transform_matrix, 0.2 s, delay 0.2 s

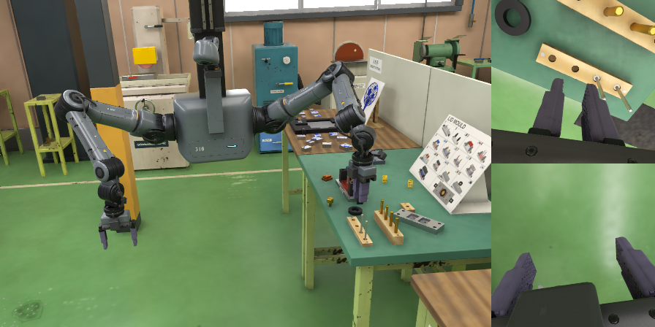R 363 -393 782, 0 0 -100, 0 -100 0, 94. L 512 448 944, 0 0 -100, 99 17 0, 24. Base. Camera 1717 -99 1574, -92 12 -36, 15 99 -4
right matrix: 1.000 0.000 0.000 0.363 0.000 -1.000 -0.001 -0.393 0.000 0.001 -1.000 0.782; gripper: 0.094
left matrix: -0.169 0.986 -0.005 0.512 0.986 0.169 0.000 0.448 0.001 -0.004 -1.000 0.944; gripper: 0.024
base: 0.000 0.000 0.000

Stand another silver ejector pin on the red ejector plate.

right matrix: 1.000 0.000 0.000 0.363 0.000 -1.000 0.000 -0.393 0.000 0.000 -1.000 0.782
left matrix: -0.169 0.986 0.000 0.561 0.986 0.169 0.002 0.436 0.002 0.001 -1.000 0.941
